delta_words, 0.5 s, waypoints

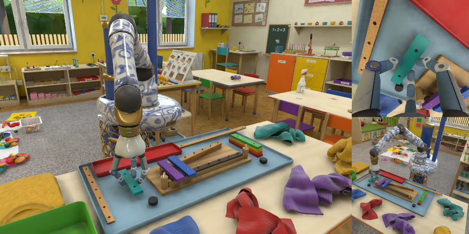R -130 429 634, -1 100 0, 84 1 54, 31, tips 0 -28 147, 17 12 146, -17 12 146. Base. Camera 466, 0 34 94, 100 -1 0

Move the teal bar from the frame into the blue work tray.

R down 8 tipnear 1 close 15t500506499i499496499m501497499 B500499500
